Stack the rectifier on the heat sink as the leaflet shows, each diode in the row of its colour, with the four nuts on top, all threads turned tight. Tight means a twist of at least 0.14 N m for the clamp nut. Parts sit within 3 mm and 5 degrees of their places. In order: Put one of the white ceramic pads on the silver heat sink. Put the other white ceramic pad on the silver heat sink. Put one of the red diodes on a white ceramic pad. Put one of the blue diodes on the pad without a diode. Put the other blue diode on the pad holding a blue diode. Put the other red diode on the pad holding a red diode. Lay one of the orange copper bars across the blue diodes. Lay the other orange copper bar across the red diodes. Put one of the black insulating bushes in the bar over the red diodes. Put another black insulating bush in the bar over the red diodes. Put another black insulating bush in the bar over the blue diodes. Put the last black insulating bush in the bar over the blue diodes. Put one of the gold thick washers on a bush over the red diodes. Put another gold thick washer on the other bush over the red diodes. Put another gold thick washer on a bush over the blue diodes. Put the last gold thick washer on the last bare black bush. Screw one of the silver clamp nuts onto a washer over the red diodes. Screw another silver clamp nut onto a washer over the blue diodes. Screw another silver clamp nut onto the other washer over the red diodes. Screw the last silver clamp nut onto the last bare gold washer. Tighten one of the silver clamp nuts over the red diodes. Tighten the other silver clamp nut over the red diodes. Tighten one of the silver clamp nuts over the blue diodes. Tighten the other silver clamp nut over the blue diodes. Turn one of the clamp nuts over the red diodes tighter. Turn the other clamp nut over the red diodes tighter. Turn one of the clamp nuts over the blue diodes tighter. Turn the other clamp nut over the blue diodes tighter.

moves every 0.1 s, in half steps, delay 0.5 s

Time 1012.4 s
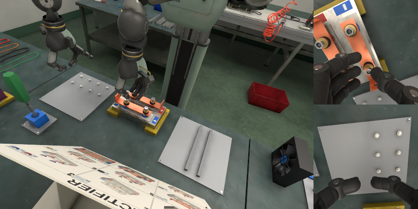C546 R428598380499600499545501589013t500484629i523602629m500514630r477601630e419499449 L493599353500600498427499432013t500516645i523485647m500485647r477485647e564501356

L503498501500382500500e493496505
L503498501500382500500e496502502
L503498501501380502500e498502501
L503498501501384502500e499508498
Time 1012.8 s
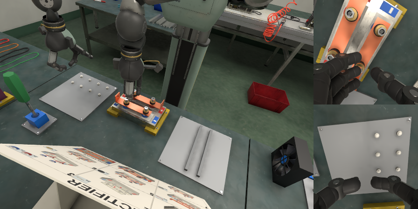C546 R428598380499600499545501589013t500484629i523602629m500514630r477601630e419499449 L493599353501600499508499400013t500516645i523485647m500485647r477485647e563503356

L503498501500386500500e499508498
L504500500500388500500e499508498
L504498498500386500500e502502499
L504500498500384500500
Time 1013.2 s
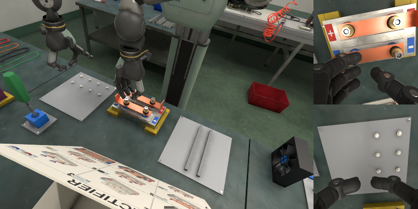C546 R428598380499600499545501589013t500484629i523602629m500514630r477601630e419499449 L493599353502600500583498444013t500516645i523485647m500485647r477485647e562503356

L503510501500386500500e504532489
L504518500501396502500t500498500i500503500m500503500r500502500e504534489
L504512500500438500500t500495500i500506500m500506500r500505500
L503504503500480500500r500505500
